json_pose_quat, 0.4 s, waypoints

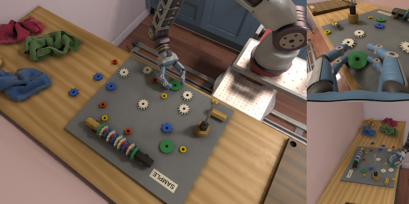R 597 -300 39, 54 73 -42, 81 -59 0, 42, tips 18 -29 146, 18 29 147, -18 32 147, -18 -35 147. Base. Camera 1074 -55 853, -37 -30 -88, -57 82 -4
{"arm": {"position": [0.597, -0.300, 0.039], "rotation": [0.242, -0.752, -0.382, -0.480], "gripper": 0.042, "thumb": [0.018, -0.029, 0.146], "index": [0.018, 0.029, 0.147], "middle": [-0.018, 0.032, 0.147], "ring": [-0.018, -0.035, 0.147]}, "base": [0.000, 0.000, 0.000]}

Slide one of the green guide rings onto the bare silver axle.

{"arm": {"position": [0.597, -0.301, 0.044], "rotation": [0.238, -0.753, -0.383, -0.478], "gripper": 0.029, "thumb": [0.018, -0.023, 0.145], "index": [0.018, 0.022, 0.145], "middle": [-0.018, 0.023, 0.146], "ring": [-0.018, -0.027, 0.145]}}
